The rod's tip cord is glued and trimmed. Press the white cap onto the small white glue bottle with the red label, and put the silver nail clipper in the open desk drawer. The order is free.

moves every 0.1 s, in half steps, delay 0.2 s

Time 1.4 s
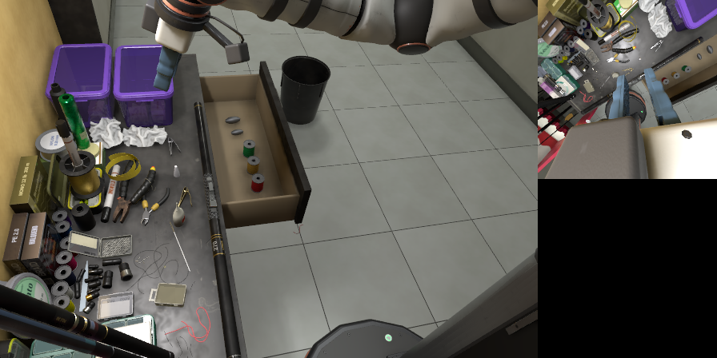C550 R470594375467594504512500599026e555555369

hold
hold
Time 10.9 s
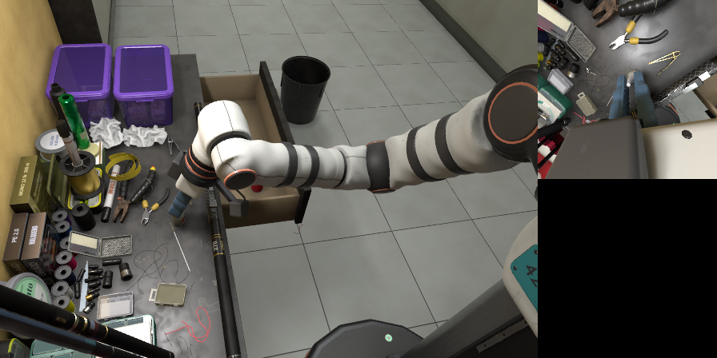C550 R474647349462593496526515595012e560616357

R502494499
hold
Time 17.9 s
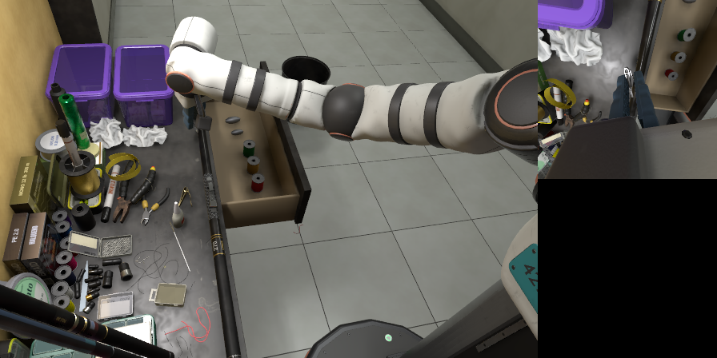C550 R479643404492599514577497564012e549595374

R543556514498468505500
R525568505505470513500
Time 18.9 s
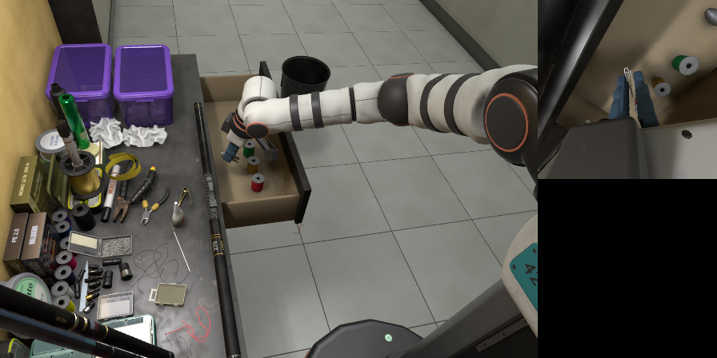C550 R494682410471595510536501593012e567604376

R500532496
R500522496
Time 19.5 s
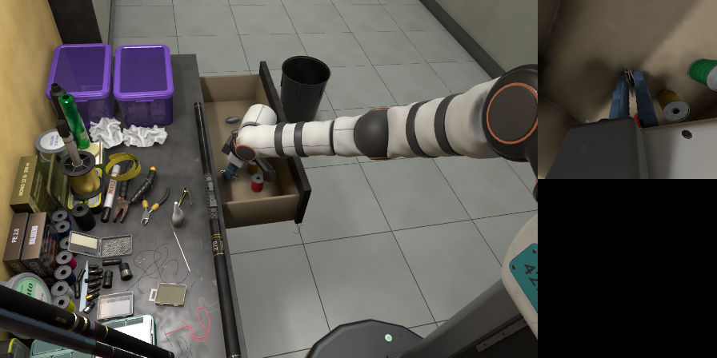C550 R494693410471595511536500593012e559609368

R502498499500500500514
hold
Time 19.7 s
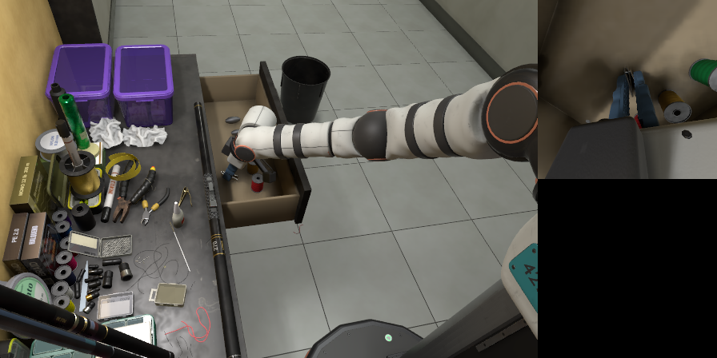C550 R494693409471595511537500593012e559609368

hold
hold
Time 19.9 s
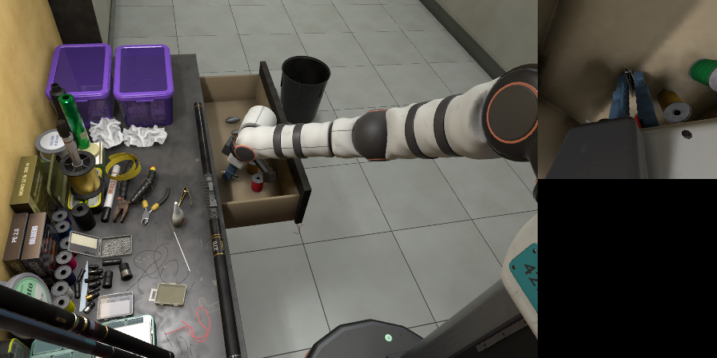C550 R494693410471595511536500593020e559609368

hold
R500494496
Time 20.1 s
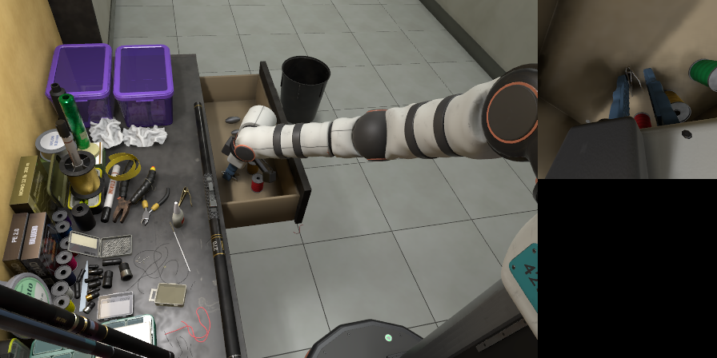C550 R494693410471595511536500593026e559608368

R500486496
R501468497
R502450499500500500503
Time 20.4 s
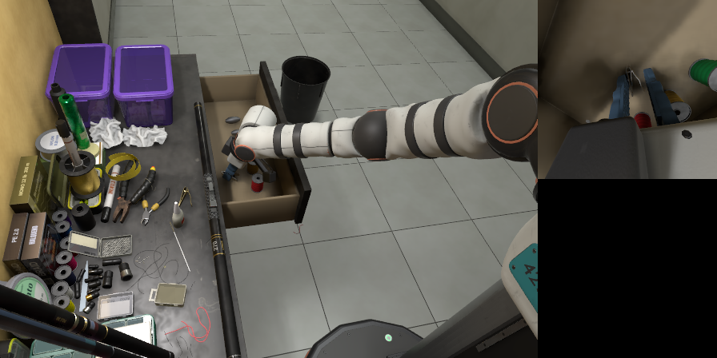C550 R494692409471595511537500593026e561608368

R503432501
R500418500499502498500
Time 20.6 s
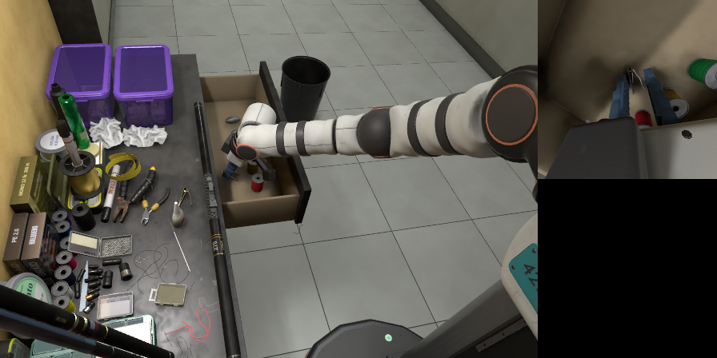C550 R494688409471595512537500593026e565606373

R498414496496508493500
R495416496494516488500
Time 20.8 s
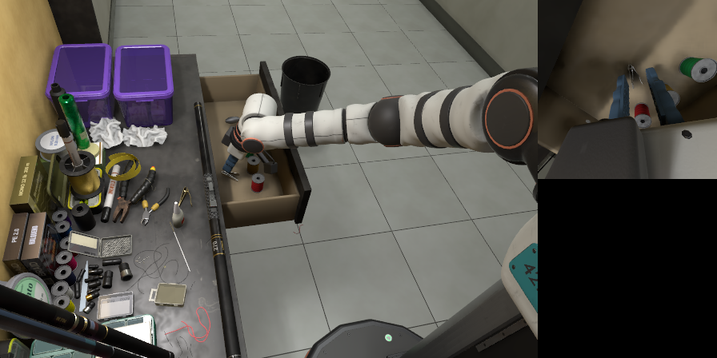C550 R494677410471595512538500593029e569601379

R494422497492522484500
R494426497491524482500
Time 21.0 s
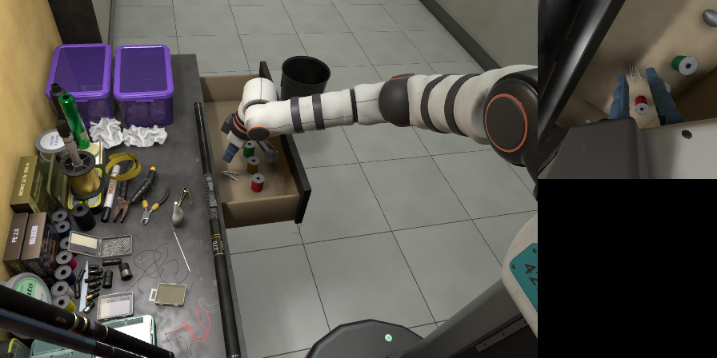C550 R493671409474596512541500591029e569594384

R495434496492524484500
R496442497493520486500
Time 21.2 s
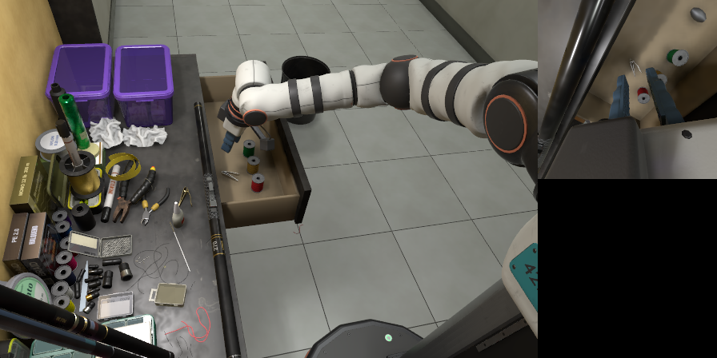C550 R492662409481598511550500587029e566590385

R497456499493514490500
R498472496495510494500
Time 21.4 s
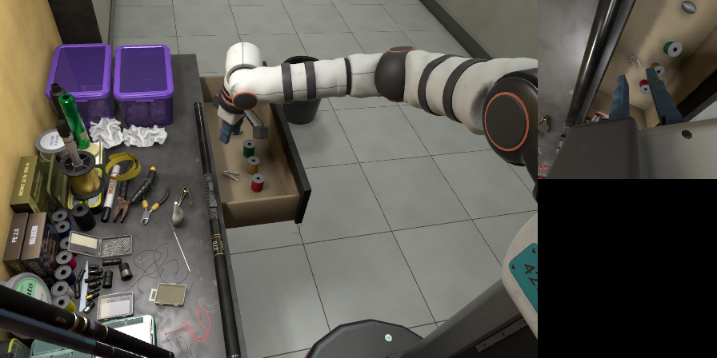C550 R492656409488599510557499582029e563589385

R501486497
hold
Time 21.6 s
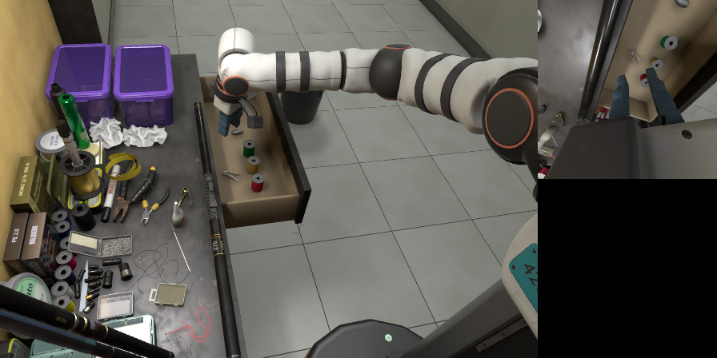C550 R491652409491599508561499579029e561589384

hold
hold
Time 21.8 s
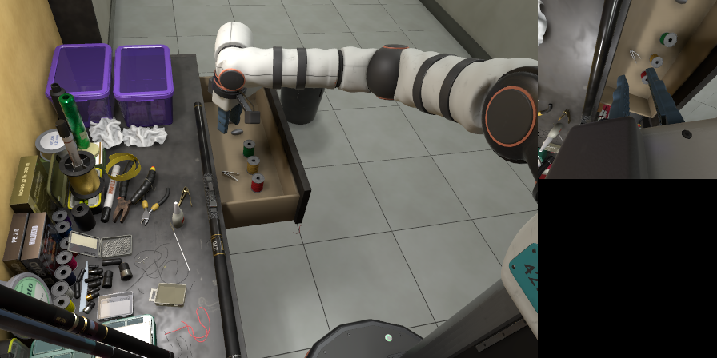C550 R491651409492599508562499579029e561588384

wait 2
R499498498
hold
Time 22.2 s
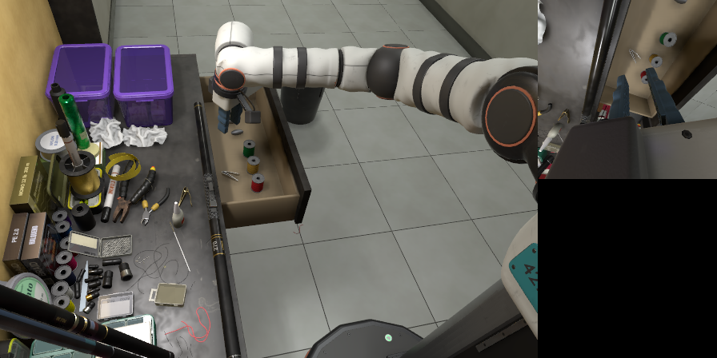C550 R491651409492599508562499579029e561589384

hold
hold
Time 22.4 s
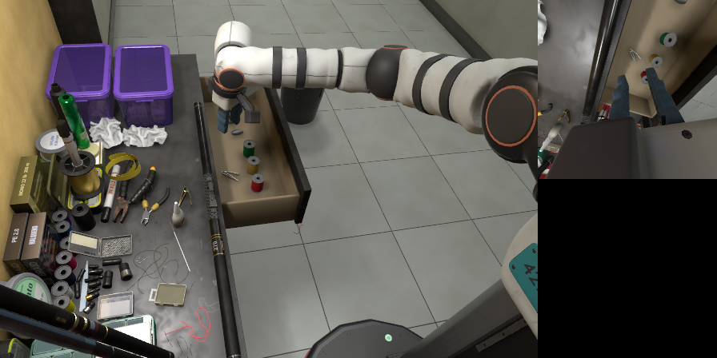C550 R491651409492599508562499579029e561589384

hold
hold
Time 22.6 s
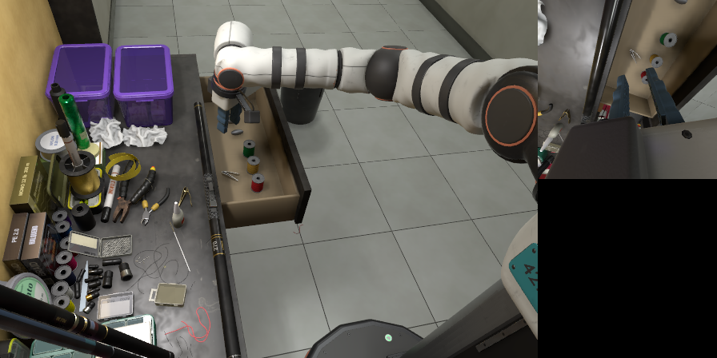C550 R491651409492599508562499579029e561589384

hold
hold
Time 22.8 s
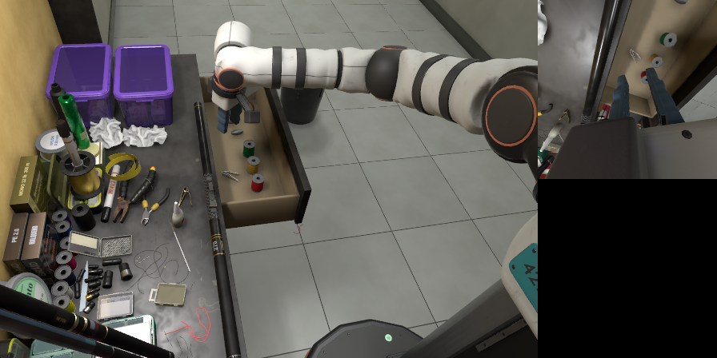C550 R491651409492599508562499579029e561589384

hold
hold
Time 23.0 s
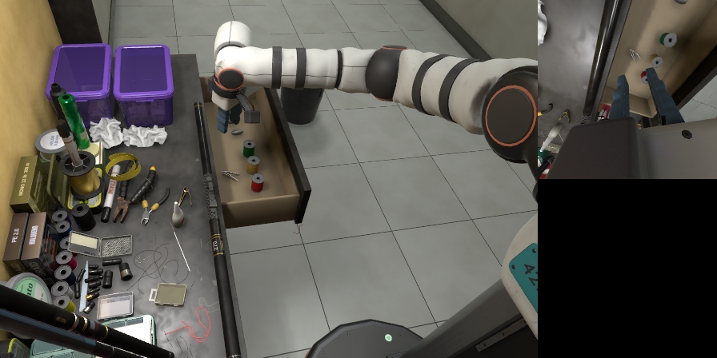C550 R491651409492599508562499579029e561589384

hold
hold
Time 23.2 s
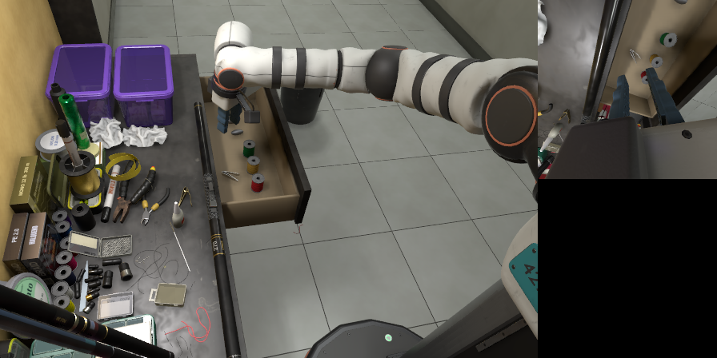C550 R491651409492599508562499579029e561589384

done
